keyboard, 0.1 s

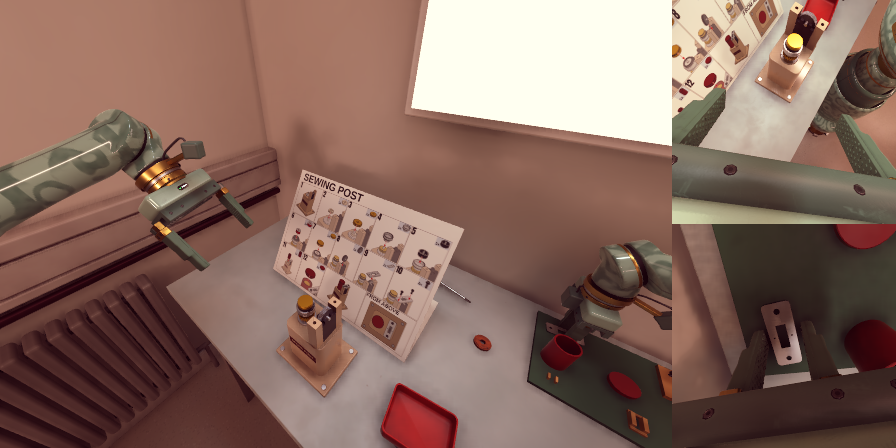R 515 522 308, 1 100 0, -53 0 -85, 34. L -195 282 339, 61 76 -21, -32 0 -95, 110. Base. Camera 543, 0 59 81, 100 0 0

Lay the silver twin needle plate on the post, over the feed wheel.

R> x34
